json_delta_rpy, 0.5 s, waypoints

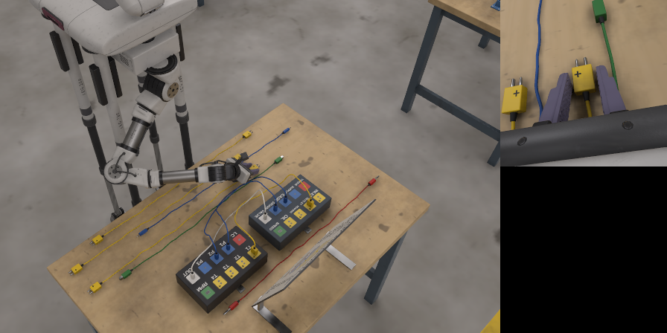R 576 145 15, 0 82 -57, 100 -1 0, 31. Base. Camera 1511 -815 1649, -45 45 -77, 70 71 1

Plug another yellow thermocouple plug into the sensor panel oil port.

{"arm": {"position": {"x": 1.1, "y": -6.1, "z": 15.0}, "rotation": {"roll": -0.6, "pitch": -0.2, "yaw": 0.2}, "grip": 0.00}, "base": {"forward": -0.1, "left": -0.2, "turn_left": 0.0}}
